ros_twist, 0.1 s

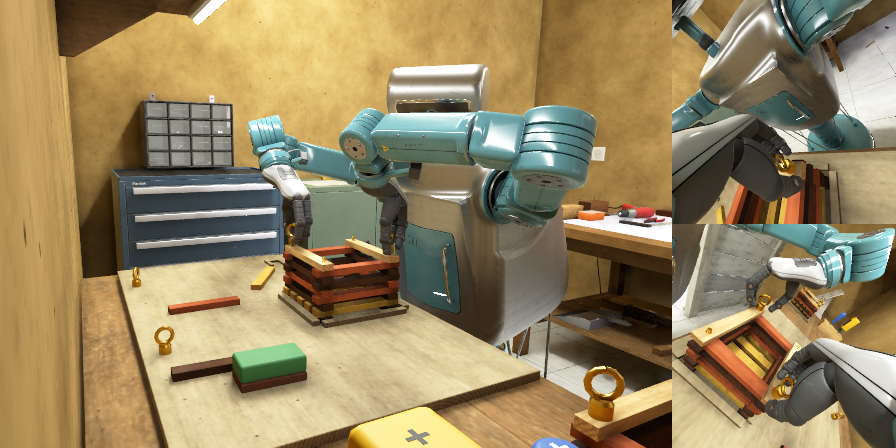R 505 6 145, 0 0 -100, -3 100 0, 33, tips 15 24 124, 21 72 125, 4 72 126. L 375 152 143, 1 0 -100, 79 61 1, 33, tips 15 -24 124, 21 -72 125, 4 -71 126. Base. Camera 877 891 338, -46 -87 -18, -89 46 1

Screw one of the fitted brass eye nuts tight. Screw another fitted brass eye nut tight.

right_twist: {linear: {x: 0.000, y: 0.007, z: -0.002}, angular: {x: 0.00, y: 0.01, z: 1.79}}
right_gripper: {position: 0.034}
right_thumb: {thumb_x: 0.000, thumb_y: 0.000, thumb_z: 0.000}
right_index: {index_x: 0.000, index_y: 0.000, index_z: 0.000}
right_middle: {middle_x: 0.000, middle_y: 0.000, middle_z: 0.000}
left_twist: {linear: {x: -0.013, y: -0.001, z: -0.007}, angular: {x: 0.05, y: -0.02, z: 1.80}}
left_gripper: {position: 0.034}
left_thumb: {thumb_x: 0.000, thumb_y: 0.000, thumb_z: 0.000}
left_index: {index_x: 0.000, index_y: 0.000, index_z: 0.000}
left_middle: {middle_x: 0.000, middle_y: 0.000, middle_z: 0.000}
cmd_vel: {linear: {x: 0.000, y: 0.000}, angular: {z: 0.00}}
